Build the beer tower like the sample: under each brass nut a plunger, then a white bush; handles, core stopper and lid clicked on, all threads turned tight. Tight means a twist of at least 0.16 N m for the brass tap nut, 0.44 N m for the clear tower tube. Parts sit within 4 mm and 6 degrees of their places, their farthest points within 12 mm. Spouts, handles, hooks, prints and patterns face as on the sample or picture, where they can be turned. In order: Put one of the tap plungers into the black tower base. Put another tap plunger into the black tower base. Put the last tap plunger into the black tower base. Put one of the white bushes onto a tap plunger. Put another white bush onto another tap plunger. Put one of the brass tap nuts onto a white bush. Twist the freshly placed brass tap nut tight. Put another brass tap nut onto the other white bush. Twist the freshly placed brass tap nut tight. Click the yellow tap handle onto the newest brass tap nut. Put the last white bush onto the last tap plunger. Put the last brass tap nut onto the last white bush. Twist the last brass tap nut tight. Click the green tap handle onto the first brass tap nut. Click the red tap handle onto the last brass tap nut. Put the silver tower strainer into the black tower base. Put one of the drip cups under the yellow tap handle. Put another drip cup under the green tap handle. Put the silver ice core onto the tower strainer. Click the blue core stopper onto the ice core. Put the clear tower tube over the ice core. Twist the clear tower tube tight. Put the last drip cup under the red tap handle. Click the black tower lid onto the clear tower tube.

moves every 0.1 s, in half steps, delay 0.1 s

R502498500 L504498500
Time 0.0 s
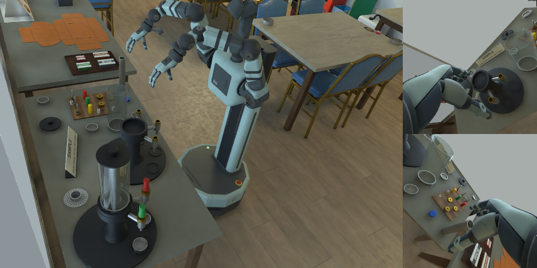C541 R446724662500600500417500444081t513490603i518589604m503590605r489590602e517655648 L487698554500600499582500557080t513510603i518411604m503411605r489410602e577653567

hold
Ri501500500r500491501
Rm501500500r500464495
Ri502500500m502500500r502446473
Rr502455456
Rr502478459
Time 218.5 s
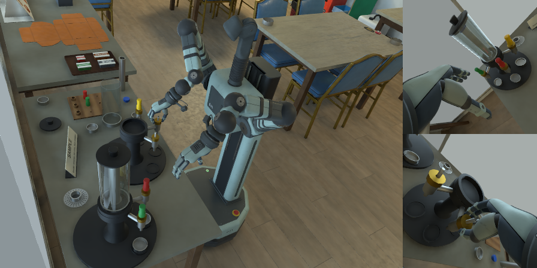C541 R487744540500600500403500474029t510519604i521561605m505560605r492535548e508656599 L522698432500600500585500553080t513510603i518411604m503411605r489410602e599664477

R502500502500472500500t499500500i500501500m500501500
R502498502500474500500m500501500
R500498502498474500500t500495499i500505500m500505500e474508528
R500498502498472500500t501493500i499507500m500507500r499499503
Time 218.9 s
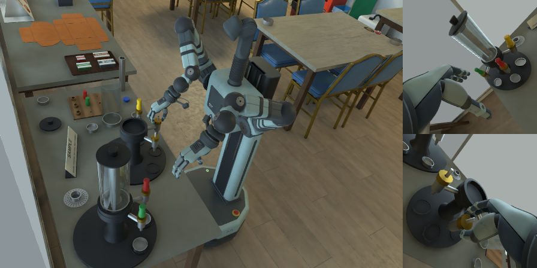C541 R487744540500600500410500456032t510518604i521563605m505563605r492535548e504656605 L522698432500600500585500553080t513510603i518411604m503411605r489410602e599664477

R500498502500472500500t502494500i499505500m500506500r499499505
R500498504500474500500i499501500m500501500
R502500502500480500500t502499500r500500504
Rr500500503
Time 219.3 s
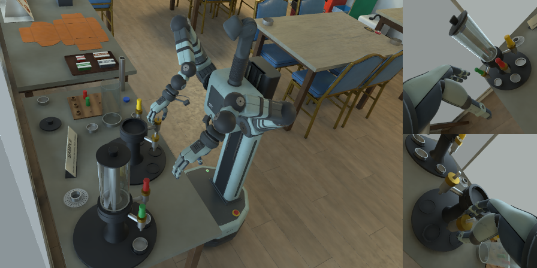C541 R487744540500600500420500440042t512513604i520567605m505567605r492534553e500658611 L522698432500600500585500553080t513510603i518411604m503411605r489410602e599664477

R502498502
hold
Rt500503500i500496500m500496500
Rt500507501i500493500m500493500
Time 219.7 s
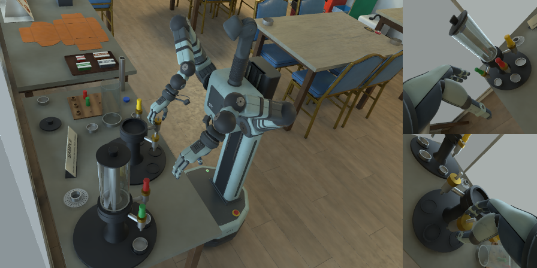C541 R488744540500600500420500439040t512513604i520566605m505566605r492534555e500658611 L522698432500600500585500553080t513510603i518411604m503411605r489410602e599664477

Rt500510500i500490500m500490500
Rt500506500i500495500m500495500
Rt500504500i499500500m500500499
Rt501509498i499495499m500495498r500500499
Rt502520494i498489497m500490496r500500498
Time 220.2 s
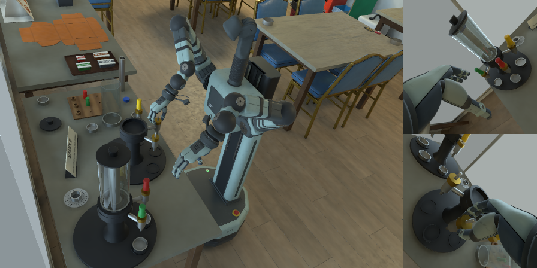C541 R487744540500600500420500440029t512519605i520562606m505561605r492534555e500658611 L522698432500600500585500553080t513510603i518411604m503411605r489410602e599664477

Rt503527490i498484496m499485495
R500500502498508500500t502522492i498486496m499487495r500500497
R502498502498522500500t502517495i499488497m500490497
R502498502500534500500r500500498
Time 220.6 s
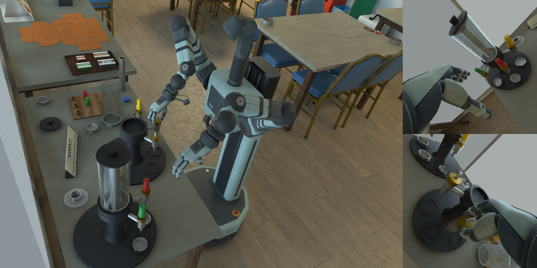C541 R487744540500600500418500443026t512521604i520560605m504559605r492534553e501657609 L522698432500600500585500553080t513510603i518411604m503411605r489410602e599664477

R502500502502538500500t504520493i499488497m500489496r500500498
R502500504500540500500t505523492i498487497m499488495r500500498
R502500504500540500500t507526491i497487497m499486495r500500498
R502500504500540500500t509525491r500501498
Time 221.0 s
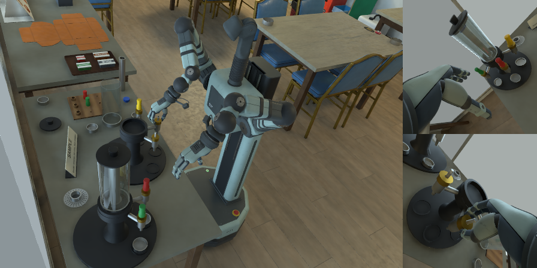C541 R488744540500600500406500467025t508521604i521559605m505560605r492534550e507656600 L522698431500600500585500553080t513510603i518411604m503411605r489410602e599664477

R502500504500540500500t510525491i497487496r500501498e517506459
R502500504500530500500
R502500502500516500500
Rt512525491i497485496r500501499
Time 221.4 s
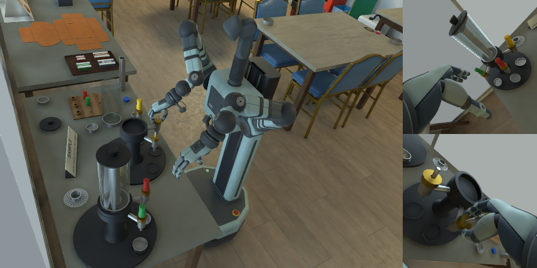C541 R487744540500600500401500490024t507522603i521560605m505558605r492535548e510656595 L522698432500600500585500553080t513510603i518411604m503411605r489410602e599664477

hold
hold
R502498502500488500500t507513497i499492498m500493498
R502498502500476500500t499500500i500499500m500499500r500499500
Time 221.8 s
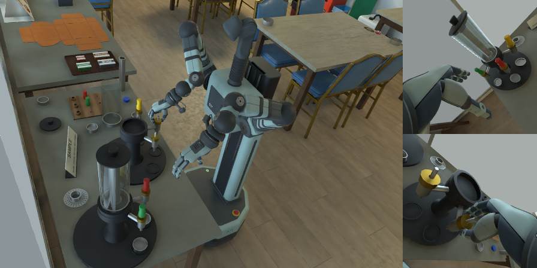C541 R487744540500600500401500487025t508522604i521560605m505558605r492536547e510656595 L522698432500600500585500553080t513510603i518411604m503411605r489410602e599664477

R502498502500470500500t499499500i500501500m500501500
R502498502500470500500
R502500502500468500500t500500499i500501500m500501500
R502500502500468500500t500499500m500501500
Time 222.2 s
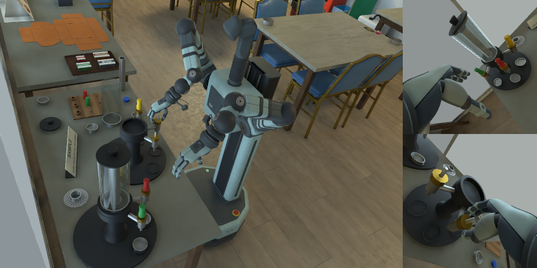C541 R487744540500600500406500466029t507520604i521562605m504561606r492535547e507656601 L522698432500600500585500553080t513510603i518411604m503411605r489410602e599664477

R500498502498468500500t500495500i500504500m500504500r500500501
R500498502498470500500t503490500i499508499m501507499r500499504
R500498504500470500500t504493501i499506500r500499505
R500498504500472500500t504496501i499502500m501503500r500499505
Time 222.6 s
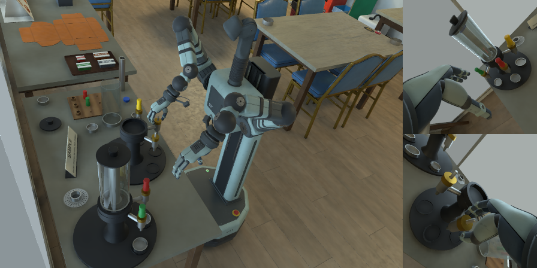C541 R487744540500600500416500446042t509513604i520568605m505567605r492534550e502657609 L522698432500600500585500553080t513510603i518411604m503411605r489410602e599664477

R500498502500482500500t503500500i500498500m500500501r500500504
Rt502501500m500499500r500500503
Rm500499500
Rt501502500i500499500m500498499
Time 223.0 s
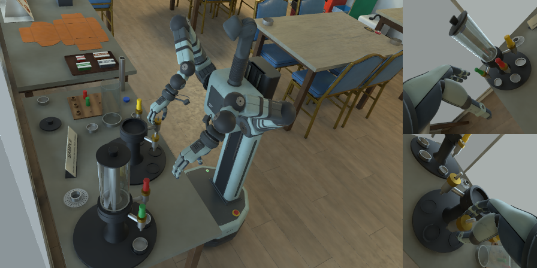C541 R487744540500600500421500439041t512513604i520566605m505566605r492533555e500658611 L522698432500600500585500553080t513510603i518411604m503411605r489410602e599664477

Rt501505500i500495500m500495500r500500501
R502500504t501508500i500492500m500492500
Rt500510500i500490500m500490500
Rt500505500i499498500m500498500
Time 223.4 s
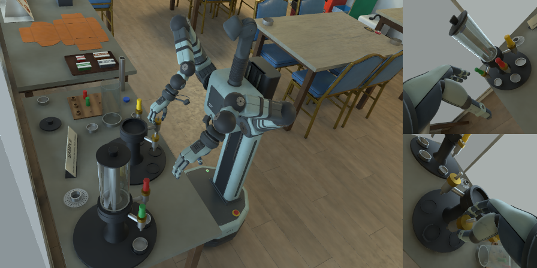C541 R487744540500600500420500439029t513519604i521561605m505561605r492533555e500658611 L522698432500600500585500553080t513510603i518411604m503411605r489410602e599664477

Rt501513497i499495499m500495498r500500498
Rt502523492i498490497m499491496
Rt503525491i498488496m499489495r500500497
R500498502500502500500t503526491i498484496m500485495
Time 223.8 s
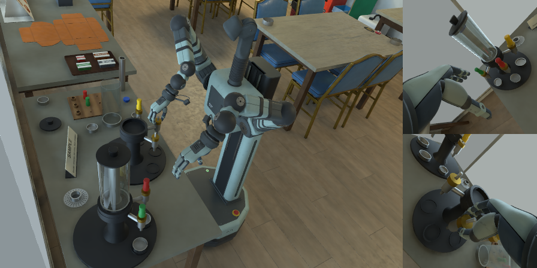C541 R488744540500600500420500439026t513522604i520561605m504560605r492533553e500658611 L522698432500600500585500553080t513510603i518411604m503411605r489410602e599664477

R500498502500516500500r500500498
R500498502498530500500t502525491r500500498
R502498504500538500500i498486496m499487495r500500498
R502500504500538500500e522496458
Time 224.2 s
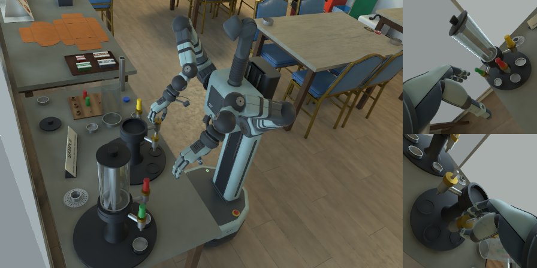C541 R488744540500600500411500454025t509521604i521559605m506560605r492533551e504656606 L522698432500600500585500553080t513510603i518411604m503411605r489410602e599664477

R499500506500540500500t507526490r500500498
R499500506500540500500
R499498506500540500500t511526491m500485495r500501498
R502500504500536500500
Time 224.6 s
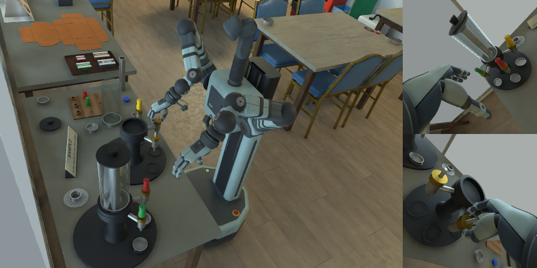C541 R487744540500600500402500480024t507522603i521559605m505558605r492534549e509656598 L522698432500600500585500553080t513510603i518411604m503411605r489410602e599664477

R502500500500524500500t512525491i497485496m500488496
hold
R504500500500502500500t513526490r500501499
hold
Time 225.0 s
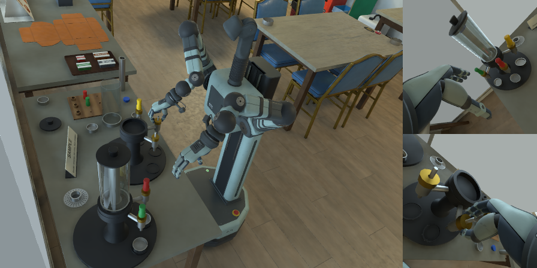C541 R487744541500600500400500491023t507523603i521560605m505557605r492535548e511656595 L522698432500600500585500553080t513510603i518411604m503411605r489410602e599664477

hold
Rt511519494i497488497m500492497
R502498500t504507499i499496499m500497499
Rt500499500i500501500m500501500
R502500500
Rt501499500i500501500
Ri500501500m500501500
Rt501497500i500503500m500502500
Rt503492500i499507500m500507500r500499503
Rt506489501m501509500r500499504
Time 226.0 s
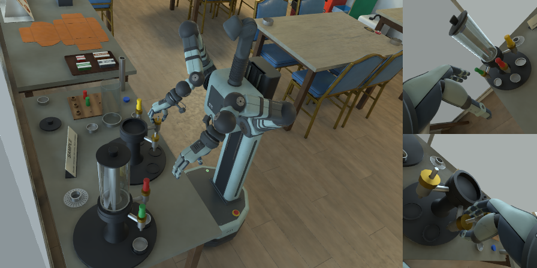C541 R488744540500600500400500491030t506519604i522563605m505561605r492535547e511656594 L522698432500600500585500553080t513510603i518411604m503411605r489410602e599664477

Rt505493501i499504500m501507500r500499505
Rt503498501i499500500m501501500r500499505
Rt502501500
Rt501501500m500498500r500500503
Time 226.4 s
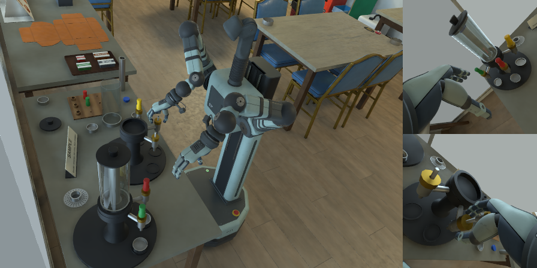C541 R488744540500600500400500491044t511511605i520568605m506568605r492534553e511656594 L522698432500600500585500553080t513510603i518411604m503411605r489410602e599664477

Ri500499500
hold
hold
R500494502t500502500i500498500m500498500
R500478502t500501500i500499500m500499500
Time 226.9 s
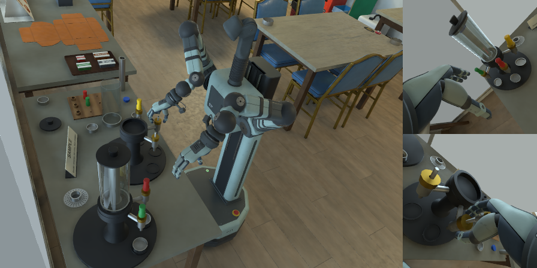C541 R488744540500600500400500491042t512512604i520567605m506566605r492534555e511656595 L522698432500600500585500553080t513510603i518411604m503411605r489410602e599664477

R498458504t501508499i499496499m500496499r500500499
R481436506t500501500i500499500m500499500r500499500
R459426511500498500500t500502500i500498500m500499500r500499500
R432430516500496500500t501512498i500494499m500494499r500500499
